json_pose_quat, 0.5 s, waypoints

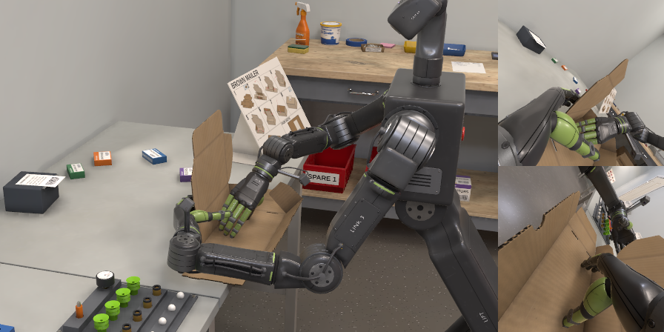R 458 6 865, 40 0 -92, 9 100 4, 96, tips 15 -13 123, 21 102 125, 4 106 126, -13 107 122, -28 104 102. L 491 151 975, -40 -92 -4, -91 40 -3, 96, tips 15 12 123, 21 -104 124, 5 -106 125, -12 -107 122, -28 -105 102. Base. Camera -28 1659 1704, 25 -90 -36, -96 -27 1
{"right": {"position": [0.458, 0.006, 0.865], "rotation": [0.204, 0.049, 0.978, 0.008], "gripper": 0.096, "thumb": [0.015, -0.013, 0.123], "index": [0.021, 0.102, 0.125], "middle": [0.004, 0.106, 0.126], "ring": [-0.013, 0.107, 0.122], "little": [-0.028, 0.104, 0.102]}, "left": {"position": [0.491, 0.151, 0.975], "rotation": [0.575, 0.383, -0.609, 0.389], "gripper": 0.096, "thumb": [0.015, 0.012, 0.123], "index": [0.021, -0.104, 0.124], "middle": [0.005, -0.106, 0.125], "ring": [-0.012, -0.107, 0.122], "little": [-0.028, -0.105, 0.102]}, "base": [0.000, 0.000, 0.000]}

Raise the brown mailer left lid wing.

{"right": {"position": [0.457, 0.003, 0.850], "rotation": [0.194, 0.047, 0.980, 0.005], "gripper": 0.087, "thumb": [0.023, 0.001, 0.126], "index": [0.023, 0.091, 0.128], "middle": [0.004, 0.106, 0.125], "ring": [-0.012, 0.107, 0.122], "little": [-0.028, 0.105, 0.102]}, "left": {"position": [0.484, 0.153, 0.959], "rotation": [0.503, 0.286, -0.713, 0.396], "thumb": [0.016, 0.012, 0.123], "index": [0.020, -0.096, 0.127], "middle": [0.004, -0.106, 0.125], "ring": [-0.012, -0.106, 0.122], "little": [-0.027, -0.104, 0.102]}}
